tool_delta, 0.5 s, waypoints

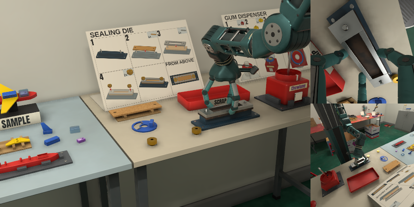R 208 468 1146, 0 100 0, -59 0 -81, 67, tips 0 -41 152, 37 22 153, -35 20 152. Base. Camera 517, -1 37 93, 100 4 0

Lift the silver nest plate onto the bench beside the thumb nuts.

R500500500500500500477t500515496i479488493m519489494 B500500500
